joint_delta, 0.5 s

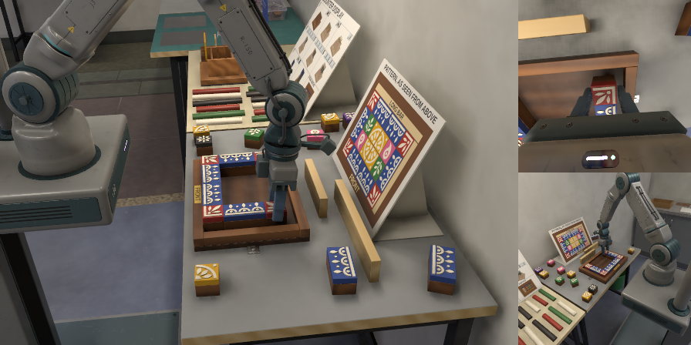R joints 13 39 -4 111 1 36 -17, 496 -132 48, -10 0 -100, 1 -100 0, 45. Torso joints 532. Base. Camera 393 -972 640, 7 85 -52, 99 -10 -3

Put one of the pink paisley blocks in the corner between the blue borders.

R473462501493506542530500 B500500500
